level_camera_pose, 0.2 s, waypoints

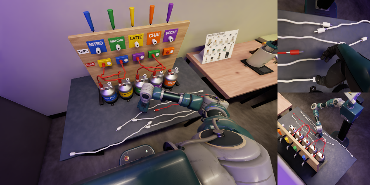R 58 641 315, 15 82 56, -29 57 -77, 46, tips 15 16 124, 24 77 126, 6 78 125, -10 41 66, -22 39 59. Base. Head -16 56. Camera 719, 0 83 56, 100 0 0
R515660329515582556471557423046t500500500i500500500m500500500r500500500l500500500 B500500500 E500500

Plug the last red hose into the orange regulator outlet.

R519664328506590542485543411046t499500500i499499500
